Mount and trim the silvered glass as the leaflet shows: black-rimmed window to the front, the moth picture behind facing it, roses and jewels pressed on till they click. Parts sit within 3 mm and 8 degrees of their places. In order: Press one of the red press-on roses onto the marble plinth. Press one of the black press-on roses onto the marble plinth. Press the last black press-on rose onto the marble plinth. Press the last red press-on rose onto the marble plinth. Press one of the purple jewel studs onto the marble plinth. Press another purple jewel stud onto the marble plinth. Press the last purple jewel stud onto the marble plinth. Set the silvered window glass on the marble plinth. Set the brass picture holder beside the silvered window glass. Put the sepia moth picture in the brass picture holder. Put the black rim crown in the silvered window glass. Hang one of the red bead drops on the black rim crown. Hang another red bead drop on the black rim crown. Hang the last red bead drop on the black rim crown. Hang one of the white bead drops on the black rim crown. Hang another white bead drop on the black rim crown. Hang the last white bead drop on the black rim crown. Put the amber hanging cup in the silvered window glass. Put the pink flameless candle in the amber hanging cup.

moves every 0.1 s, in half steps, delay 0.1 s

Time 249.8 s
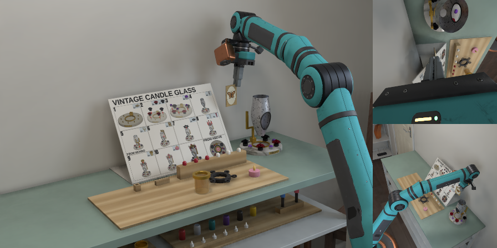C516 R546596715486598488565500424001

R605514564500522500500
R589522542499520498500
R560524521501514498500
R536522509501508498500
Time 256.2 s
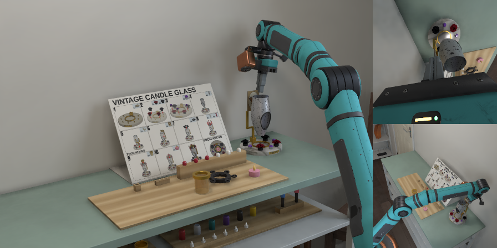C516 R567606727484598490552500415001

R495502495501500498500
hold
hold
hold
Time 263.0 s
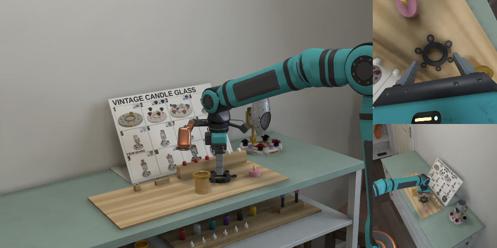C516 R522648633500600500495500400086

R501516498
R501534498
R501544498
R502536499
R502520499
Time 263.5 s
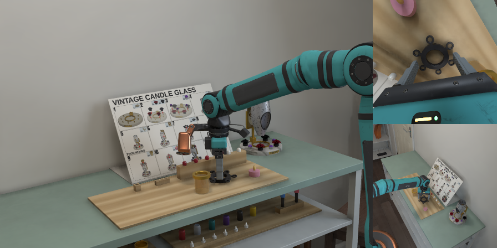C516 R522653633500600500495500400086

hold
hold
R501498498500500500460
R501498498500500500460
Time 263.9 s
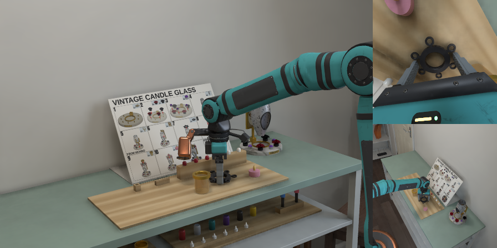C516 R522656633500600500495500400086

R502498499500500500460
R502498499500500500490
R502498499500500500490
R502498499500500500490
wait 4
R502480499
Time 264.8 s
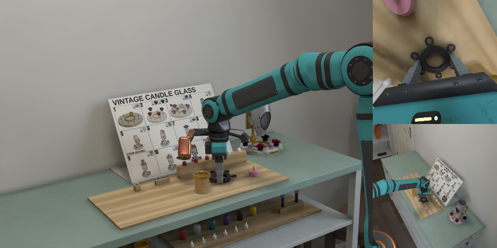C516 R522656633500600500495500400070

R506460498500502500500
R520434498500504500500
R540420503500510500500
R563410526500516500500
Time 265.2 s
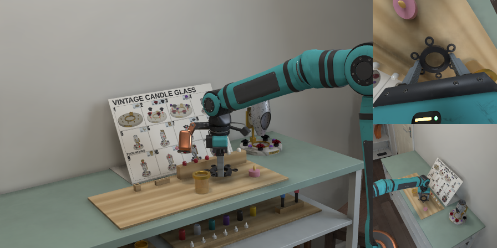C516 R523649633500600500494500400070

R577410551500520500500
R576406578500520500500
R567408598500520500500
R559408608502518499500
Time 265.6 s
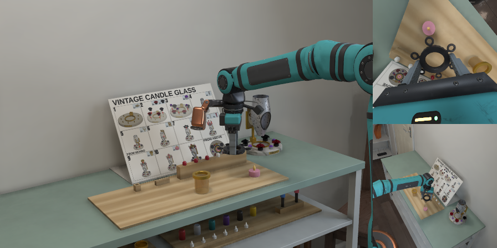C516 R536633643499600500482500402070

R555408615501516498500
R553408616501516498500
R552412618501516498500
R553416620502516499500
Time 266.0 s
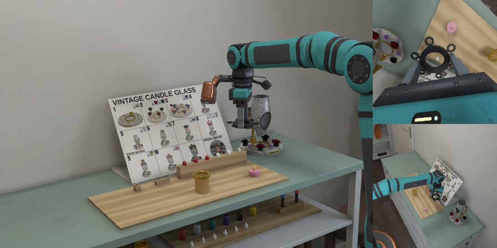C516 R545617663500600500472500404070

R555418622502514499500
R556424625500514500500
R557432627500516500500
R557444627502516499500
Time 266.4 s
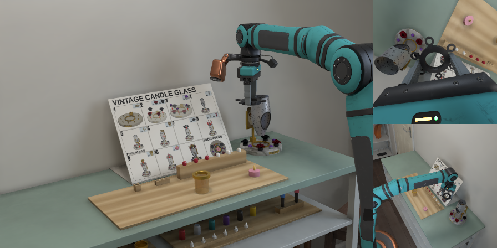C516 R554603685499600500464500407070

R556456624501514498500
R550474611501512498500
R540492591501510498500
R528506561502508499500
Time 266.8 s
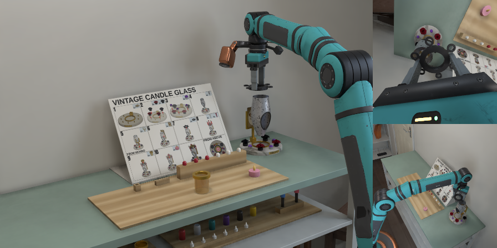C516 R564596706500600500455500411070

R516512535
R509508516
hold
R500500500500500500500
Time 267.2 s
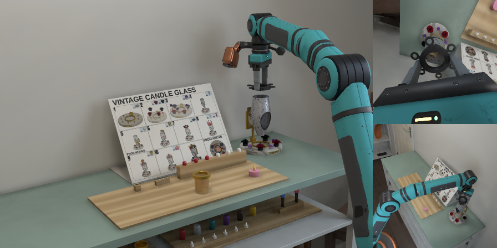C516 R567598713500600501453500412070

hold
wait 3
R499496496
hold
hold
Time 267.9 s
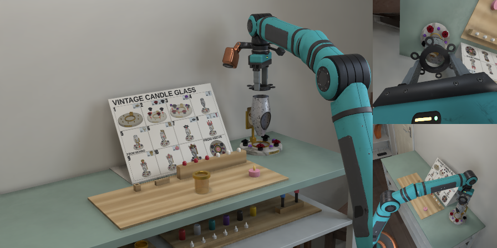C516 R567599713500600500453500412070

R499496496
hold
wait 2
R499516498
R499532498
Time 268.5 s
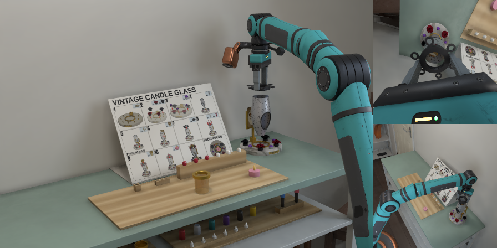C516 R566598713500600500453500412070

R499540498
R501534498
R501526498
R501518498
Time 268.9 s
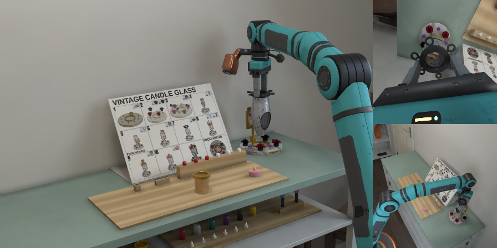C516 R566605713500600500453500412070

R499510498
hold
hold
hold
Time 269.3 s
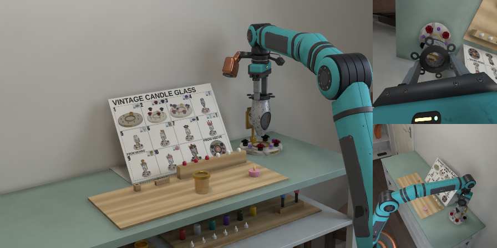C516 R566607713500600500453500412070

R499498498500500500510
hold
hold
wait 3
R501480496
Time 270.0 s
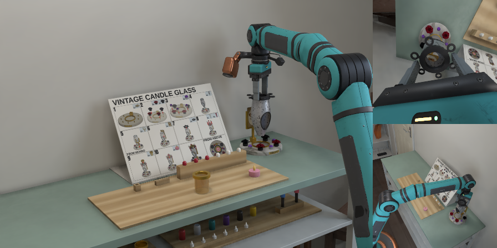C516 R566608713500600500453500412080

R496462493
R481448478
R462448461500498500500
R435462431500496500500
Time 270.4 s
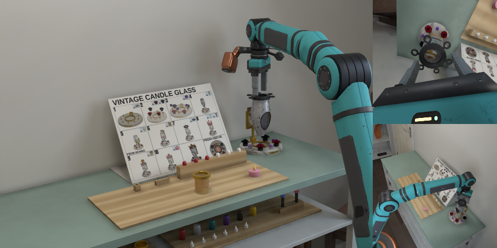C516 R564602711500600500453500412080

R412476410500494500497
R397498394500494500500
R392514389500494500483
R392530391500494500500
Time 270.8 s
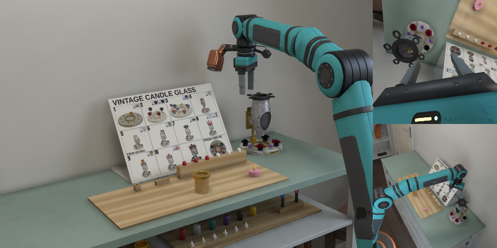C516 R549599695500600501456501410067

R393542393498492501483
R395554394499492502500
R398562398499494502484
R399566400501494502500
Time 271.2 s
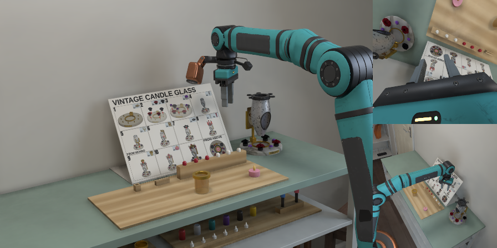C516 R530607677501600500460500408035

R400570402500492500500
R400572402498492501500
R402574403499492502500
R405572406499494502500
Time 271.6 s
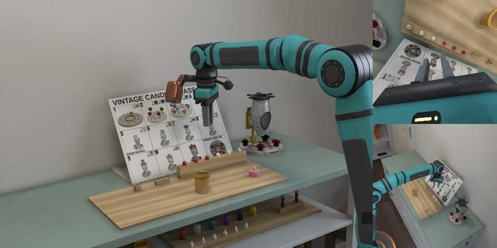C516 R512620659501600500464501407028

R411568411499494502500
R424562424
R441554438501496502500
R461544459
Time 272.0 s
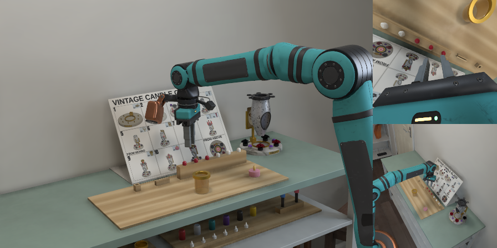C516 R497632644501600500467500406028

R479532477
R493518490
R499506496
hold
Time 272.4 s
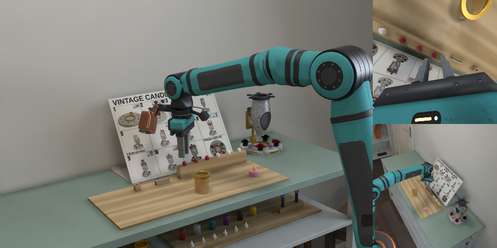C516 R493638640500600500468501405028

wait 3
R504496501
R505496503
hold
hold
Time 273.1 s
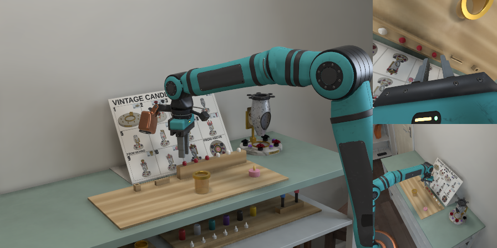C516 R493638640500600500468500405028

hold
hold
R503498497
hold
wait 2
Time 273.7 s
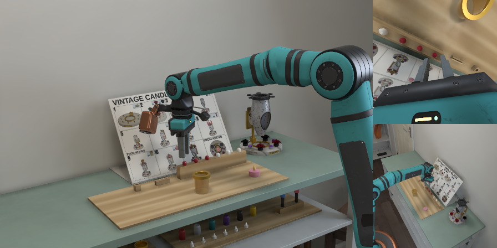C516 R493638640500600500468500405028

R502514499
R504532499
R504540499
R504534499
R504520499
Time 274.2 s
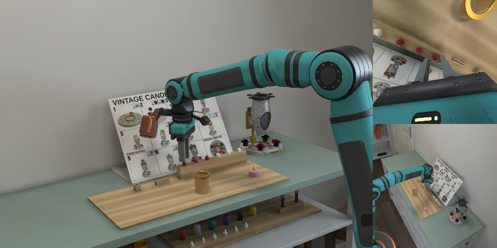C516 R493642640500600500468500405028

hold
hold
R501498498500498500472
hold
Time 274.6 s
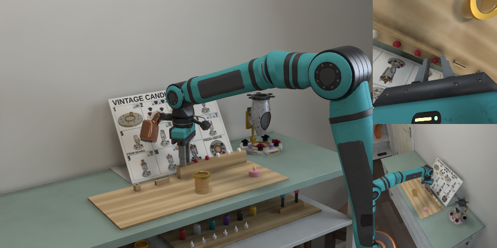C516 R493645640500600500468500405028

hold
hold
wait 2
R502480499
R502460499
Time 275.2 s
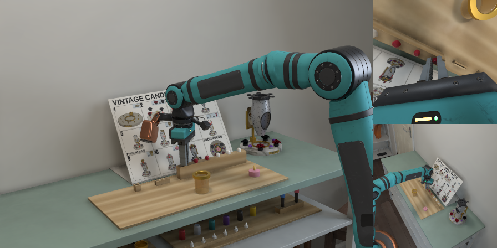C516 R493645640500600500469500405013

R502436499
R505424503
R515422515
R528424532
